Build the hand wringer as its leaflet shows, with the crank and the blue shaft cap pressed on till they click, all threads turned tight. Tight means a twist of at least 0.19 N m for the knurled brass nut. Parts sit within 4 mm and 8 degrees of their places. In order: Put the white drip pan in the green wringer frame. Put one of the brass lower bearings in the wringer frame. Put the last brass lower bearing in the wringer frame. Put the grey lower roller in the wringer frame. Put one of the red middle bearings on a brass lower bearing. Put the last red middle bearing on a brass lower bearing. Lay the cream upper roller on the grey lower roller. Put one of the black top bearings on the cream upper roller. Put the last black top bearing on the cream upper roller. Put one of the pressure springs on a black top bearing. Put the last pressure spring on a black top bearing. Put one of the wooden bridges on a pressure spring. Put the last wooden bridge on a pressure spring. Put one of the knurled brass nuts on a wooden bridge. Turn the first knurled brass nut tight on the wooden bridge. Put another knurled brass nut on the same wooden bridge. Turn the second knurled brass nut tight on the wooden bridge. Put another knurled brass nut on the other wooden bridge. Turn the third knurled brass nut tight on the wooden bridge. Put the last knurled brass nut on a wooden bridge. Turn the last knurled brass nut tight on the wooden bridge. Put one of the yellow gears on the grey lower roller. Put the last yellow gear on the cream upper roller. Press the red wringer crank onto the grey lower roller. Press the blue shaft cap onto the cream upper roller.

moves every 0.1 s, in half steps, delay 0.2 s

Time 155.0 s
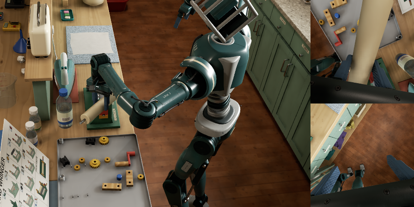C541 R564777740477597513549500587110e643742763 L473796585504599489411508544045e516753531

L486494626505468504500e440472587
L486494626505468504500e447472592
L486498626505468504500
L486498626507468504500
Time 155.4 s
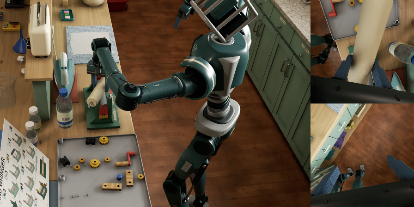C541 R564777740477597513549500587110e643742763 L470794612502600493402504522045e501747548

L486504620507470504500
L490522598505470504500
L492542571506470502500
L493546538506478502500
